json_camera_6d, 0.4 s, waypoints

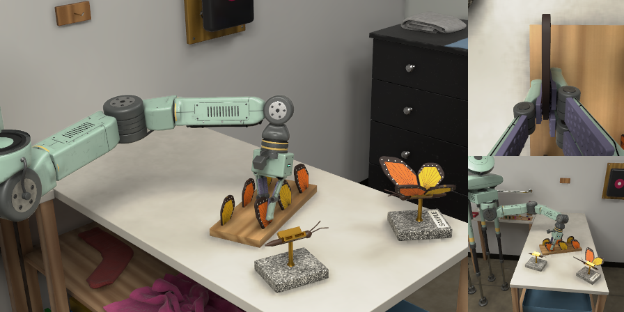R 78 134 1742, -11 99 13, -87 -16 46, 4. Camera 852, -4 -92 -39
{"arm": {"position": [0.078, 0.134, 1.742], "rotation": [-0.479, 0.065, -0.875, -0.871, -0.159, 0.465], "gripper": 0.004}}

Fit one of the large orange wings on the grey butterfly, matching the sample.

{"arm": {"position": [0.079, 0.095, 1.719], "rotation": [-0.372, 0.093, -0.924, -0.928, -0.068, 0.367], "gripper": 0.000}}
